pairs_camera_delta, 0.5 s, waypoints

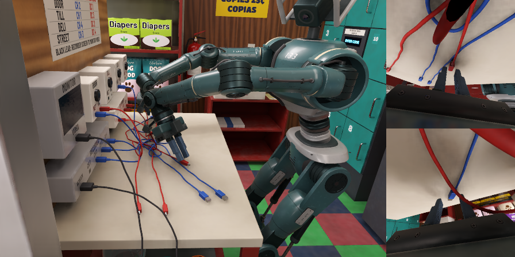R -183 -73 1269, 4 54 84, -99 -7 9, 40. L -34 89 892, 43 90 1, 60 -30 74, 19. Base. Camera 456, 4 -92 -38

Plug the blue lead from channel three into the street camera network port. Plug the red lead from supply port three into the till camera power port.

R: position x=-1 y=+15 z=+6 rotation rx=+0.0 ry=-0.1 rz=+0.0 grip=+1 | L: position x=+0 y=+9 z=+4 | base forward=+0 left=+0 turn_left=+0.0
